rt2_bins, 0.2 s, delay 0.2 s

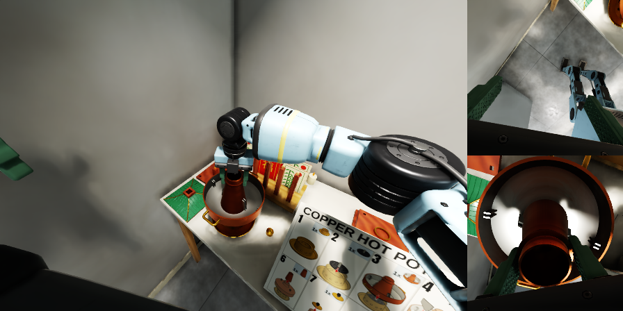R 500 87 223, -1 1 -100, 7 -100 -1, 62. L 241 399 466, 0 0 -100, 0 -100 0, 110. Base. Camera 148 17 612, 77 16 -62, 20 -98 0

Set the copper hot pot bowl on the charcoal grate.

0 128 128 124 128 128 128 135 128 128 128 128 128 128 0 128 128 128
